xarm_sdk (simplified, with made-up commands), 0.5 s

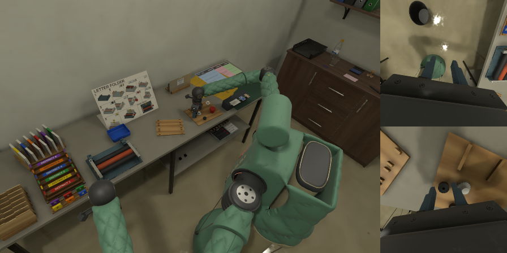R 618 -427 838, 0 0 -100, 17 -99 0, 39. L 485 548 1109, -1 0 -100, 81 -59 -1, 38. Base. Camera 107 756 2052, 29 -63 -72, -86 -50 9
right.set_servo_cartesian([618.3, -427.4, 838.3, -179.9, 0.2, 9.6])
right.set_gripper_position(300)
left.set_servo_cartesian([485.2, 548.1, 1109.0, -179.5, 0.3, 53.9])
left.set_gripper_position(295)
base.move(0.0, 0.0, 0.0)

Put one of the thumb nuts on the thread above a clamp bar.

right.set_servo_cartesian([617.5, -427.5, 828.0, -180.1, 0.0, 9.7])
left.set_servo_cartesian([485.5, 548.1, 1108.9, -179.4, 0.2, 53.9])
base.move(0.0, -0.1, 0.0)
